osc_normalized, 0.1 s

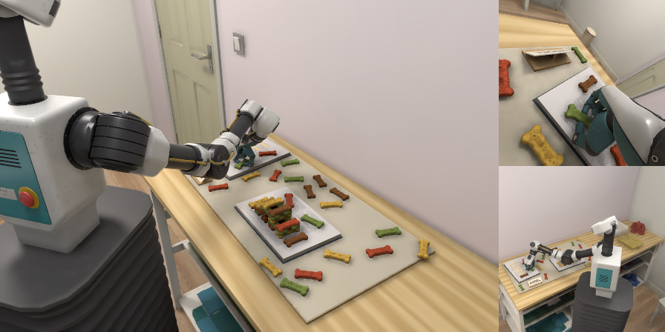R 619 -207 19, 0 -1 -100, 30 95 0, 7, tips 18 31 107, 18 62 108, 6 45 64, -10 42 57, -22 42 52. Base. Camera -521 -642 734, 81 29 -51, 31 -95 -5

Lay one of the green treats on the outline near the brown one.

[0.000, 0.000, 0.000, 0.000, 0.000, 0.000, 0.90, 0.000, -0.013, 0.006, -0.004, 0.016, 0.009, 0.000, 0.000, 0.000, 0.000, 0.000, 0.000, 0.000, 0.000, 0.000, 0.000, 0.000, 0.000]
